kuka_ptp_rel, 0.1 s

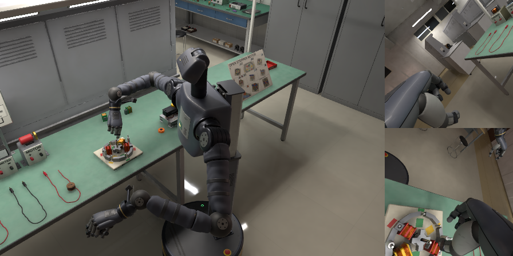R joints 16 75 -16 123 94 -72 -53, 404 -306 952, 16 -16 -97, 12 98 -14, 22, tips 15 21 124, 15 73 126, 6 43 74, -10 41 66, -21 40 59. L joints 20 52 -19 115 20 -55 33, 600 327 973, 46 9 -88, -89 9 -45, 23, tips 15 -20 124, 15 -73 125, 6 -43 74, -10 -40 66, -22 -39 59. Torso joints 702. Base. Camera 533 1122 1997, -30 -75 -59, -93 37 1

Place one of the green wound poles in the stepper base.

R: PTP_REL {A1 -1.67, A2 1.48, A3 2.42, A4 0.30, A5 -1.16, A6 4.35, A7 4.24}
L: PTP_REL {A1 0.12, A2 -0.09, A3 -0.09, A4 -0.06, A5 -0.04, A6 -0.07, A7 -0.04}
L: GRIP(22.9)
